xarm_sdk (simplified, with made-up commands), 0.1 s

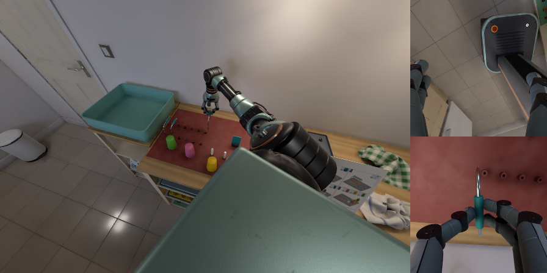R 496 -585 1026, 3 2 -100, 85 52 3, 7, tips 0 -11 145, 12 13 146, -12 12 147. L 146 259 868, -5 -4 -100, -16 -99 4, 126, tips 0 75 145, 12 -74 147, -12 -74 147. Base. Head -50 51. Camera 100 -60 1602, 40 -48 -78, -77 -64 0
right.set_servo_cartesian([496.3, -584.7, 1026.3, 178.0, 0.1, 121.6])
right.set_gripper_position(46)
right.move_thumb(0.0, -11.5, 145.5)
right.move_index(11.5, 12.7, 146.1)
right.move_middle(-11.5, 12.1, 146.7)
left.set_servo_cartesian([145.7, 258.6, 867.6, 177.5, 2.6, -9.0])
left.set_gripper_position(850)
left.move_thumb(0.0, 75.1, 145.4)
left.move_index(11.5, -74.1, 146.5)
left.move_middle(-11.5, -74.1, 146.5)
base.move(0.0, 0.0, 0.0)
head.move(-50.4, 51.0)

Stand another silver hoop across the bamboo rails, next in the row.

right.set_servo_cartesian([461.6, -627.1, 1026.7, 178.0, 0.0, 124.6])
right.set_gripper_position(0)
right.move_thumb(0.0, -0.7, 140.8)
right.move_index(11.5, 5.9, 143.6)
right.move_middle(-11.5, 3.3, 143.5)
left.set_servo_cartesian([145.4, 258.8, 867.5, 177.5, 2.6, -9.0])
head.move(-50.3, 51.0)
